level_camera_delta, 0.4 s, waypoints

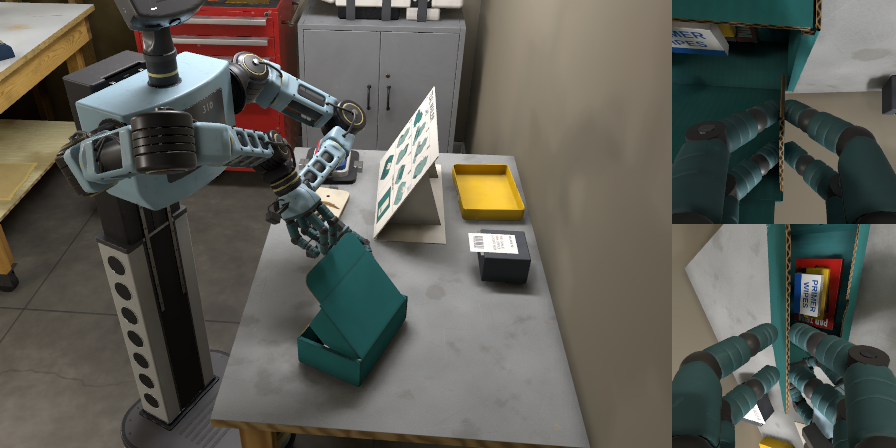R -32 790 1049, 49 83 -28, -72 56 41, 7, tips 19 -12 131, 19 11 131, -19 11 131, -19 -11 131. L 59 901 1114, 75 51 -42, 47 4 88, 0, tips 19 5 130, 19 -7 131, -19 -7 131, -19 5 130. Base. Camera 1826, 0 58 82, 100 1 0

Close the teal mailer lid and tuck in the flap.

R500517503500500500493t500506500i500494500m500494500r500506500 L502505501502500503500t500472480i500542461m500543461r500460465 B500500500
